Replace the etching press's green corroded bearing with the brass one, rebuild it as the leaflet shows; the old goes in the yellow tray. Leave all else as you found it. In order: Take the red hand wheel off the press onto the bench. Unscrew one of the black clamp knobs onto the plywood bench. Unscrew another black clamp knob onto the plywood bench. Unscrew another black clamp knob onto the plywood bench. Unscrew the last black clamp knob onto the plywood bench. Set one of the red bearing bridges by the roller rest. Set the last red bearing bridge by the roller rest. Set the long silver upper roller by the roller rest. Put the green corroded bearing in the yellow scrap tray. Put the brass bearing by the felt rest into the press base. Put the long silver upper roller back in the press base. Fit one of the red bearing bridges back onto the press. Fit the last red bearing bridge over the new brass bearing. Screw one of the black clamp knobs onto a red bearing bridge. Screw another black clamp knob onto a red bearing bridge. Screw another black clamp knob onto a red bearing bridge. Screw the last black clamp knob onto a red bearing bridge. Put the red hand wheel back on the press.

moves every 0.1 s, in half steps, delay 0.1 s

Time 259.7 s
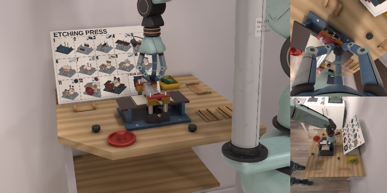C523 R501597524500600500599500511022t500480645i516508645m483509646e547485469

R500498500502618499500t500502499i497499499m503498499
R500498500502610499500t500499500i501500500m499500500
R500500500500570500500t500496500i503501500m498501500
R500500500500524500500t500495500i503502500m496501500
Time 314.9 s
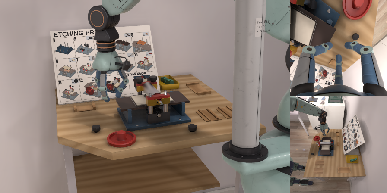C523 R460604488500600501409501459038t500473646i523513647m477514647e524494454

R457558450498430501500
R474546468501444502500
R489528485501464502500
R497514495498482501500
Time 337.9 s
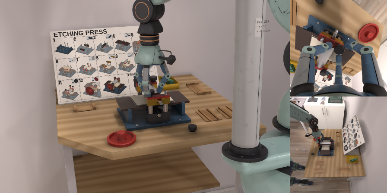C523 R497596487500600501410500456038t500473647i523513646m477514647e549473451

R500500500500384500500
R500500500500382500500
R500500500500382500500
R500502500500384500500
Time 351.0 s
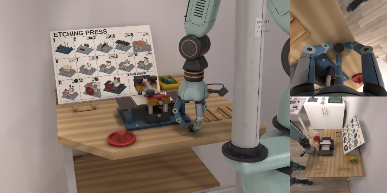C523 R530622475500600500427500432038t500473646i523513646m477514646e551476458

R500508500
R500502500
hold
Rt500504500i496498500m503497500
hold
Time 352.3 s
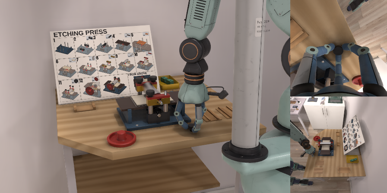C523 R530623475500600500427500432022t500480645i516509646m483509645e550477459

Rm512494495
hold
hold
R498486501500496500500
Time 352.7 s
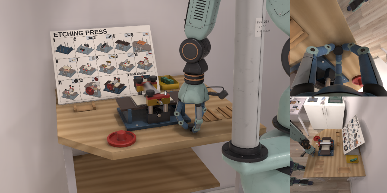C523 R530623475500600500427500432022t500481646i516509646m484510646e550477459

R497468504500486500500
R489442510500464500500
R479420516500442500500
R464412526500424500500
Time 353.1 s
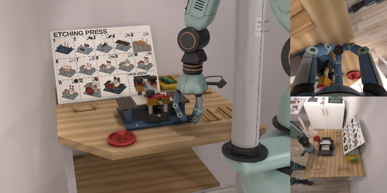C523 R527611477499600501447500415022t500481646i516509646m484510646e557470451

R451414536499410498500
R441422543499400498500
R438436547498396501500
R448458540498406501500
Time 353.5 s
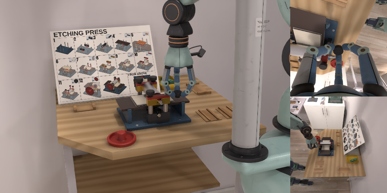C523 R514593487500600500526500403022t500481646i516509646m484510646e560467447

R461478529500420500500
R477496517500442500500
R488506508500462500500
R496506502501482502500
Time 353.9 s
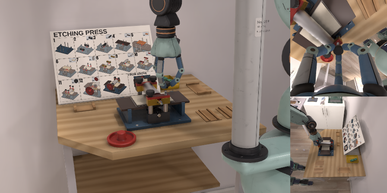C523 R509592490500600500561500421022t500481646i516509646m484510646e557469449

R500502500
hold
hold
R500506500500502500500
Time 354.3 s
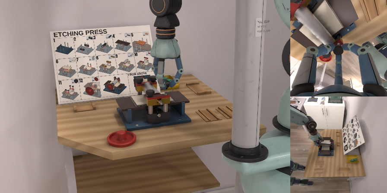C523 R509592490499600500561500421022t500481646i516509646m484510646e557469449

R501512502
R501514502501502497500
R502514499
R500512500500500500500
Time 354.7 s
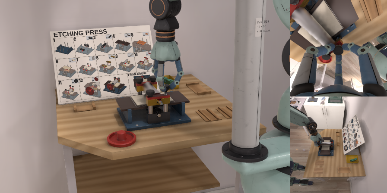C523 R509595490501600500560500420022t500481646i516509645m484510646e556470450

R500510500m511492494
R500506500
hold
hold
R498502501500550500500
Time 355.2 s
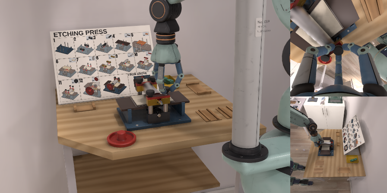C523 R510596490500600500560500420022t500481646i516509645m483509646e555470451

R498502501500600500500
R499502503500616500500
R499502503502618499500
R499502503502620499500
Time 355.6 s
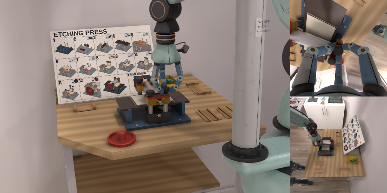C523 R509596490500600500495500400022t500481645i517509646m484510646e555471451

R501502502500620500500
R501502502500620500500
R499502503500618500500
R501502502500620500500
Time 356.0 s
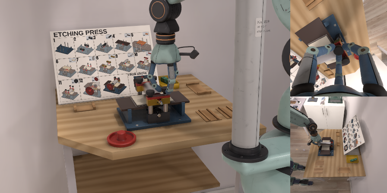C523 R509596490500600500413500452022t500481645i517509646m484510645e555471451

R501502502502620499500
R501502502502620499500
R501502502500618500500
R501502502500618500500
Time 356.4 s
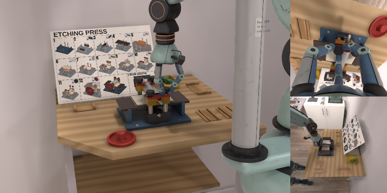C523 R509596490500600500408500539022t500481646i517509646m484510645e555471451

R501502502500618500500
R501502502500620500500
R503502501502620499500
R503502501502618499500
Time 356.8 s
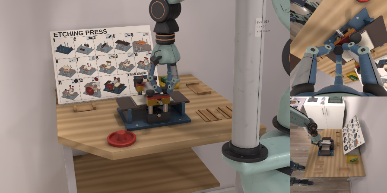C523 R509596490500600500462500593022t500481646i517509646m485510645e555471451

R500502500500620500500i487495494m509491494
R500500500500618500500
R500500500502618499500
R500502500502618499500
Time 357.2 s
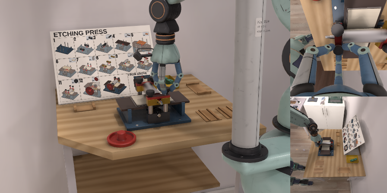C523 R509596490500600500549500587022t500481646i516509645m484509645e555471451

R502500499500618500500
R500500500500618500500
R500502500502618499500t500507497i491495496m508494496
R500500500502618499500t500502499i497498499m503498499
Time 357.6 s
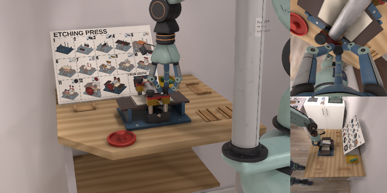C523 R509596490500600500599500516022t500481646i516510645m483509645e555471451

R500500500500610500500t500499500i501500500m499500500
R500502500500568500500t500497500i503502500m497501500
Rt500495500i504503500m496502500
hold
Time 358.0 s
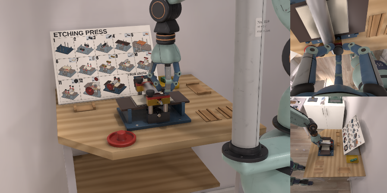C523 R510596490500600500588500453027t500478646i518510646m481511646e555471451

R498500501500500500500
R500498500500492500500t500498500i502501500m498501500
R500496500500450500500i502501501
R500494500500406500500t500499501m498501501
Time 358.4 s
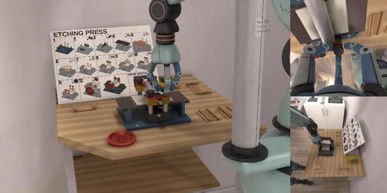C523 R509596490500600500595500468035t500474646i522513646m478512646e555471451

R500494500500386500500t500499501
R500498500500382500500i501500500
R500500500498382501500
R500500500498382501500
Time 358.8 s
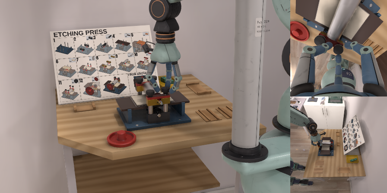C523 R509595490500600500590500544037t500473647i523513647m477513647e556470451

R500500500500384500500
R500500500500382500500
R500500500498382501500
R500500500498382501500
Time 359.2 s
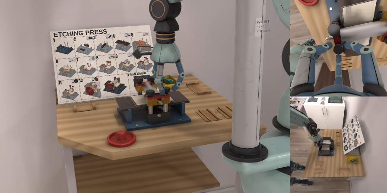C523 R509595490500600500522500598038t500473647i523513646m477513647e556470451

R500500500500382500500
R500500500500384500500
R500500500500382500500
R500500500500382500500
